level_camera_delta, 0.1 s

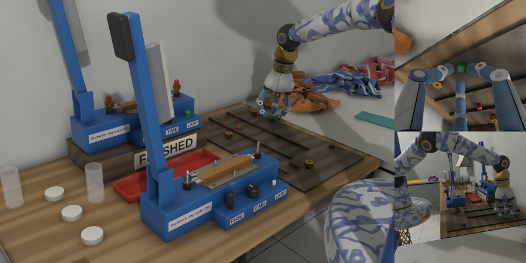R 254 489 1173, -7 99 12, -33 9 -94, 27, tips 0 -21 146, 18 10 147, -19 11 146. Base. Camera 528, 1 43 90, 100 -3 0

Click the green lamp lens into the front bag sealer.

R501514499500501499499t500500500i500500500m500500500 B500500500
